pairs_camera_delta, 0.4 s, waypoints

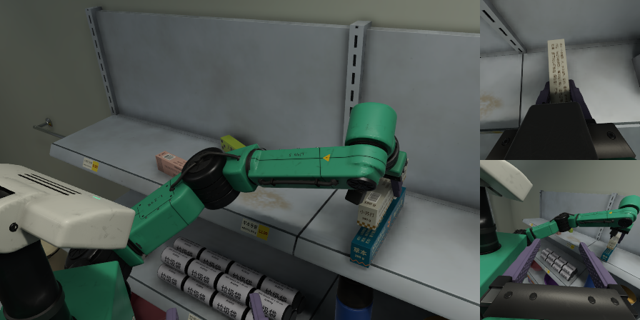R -27 167 438, -14 -42 90, 98 -16 7, 80. L 282 54 781, 39 43 81, 82 24 -52, 33. Camera 1810, -7 -86 -50

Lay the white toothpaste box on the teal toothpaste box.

R: position x=-3 y=-1 z=+1 rotation rx=+0.0 ry=+0.1 rz=-0.2 | L: position x=-1 y=+2 z=+1 rotation rx=-0.2 ry=+0.3 rz=+0.0 grip=-10
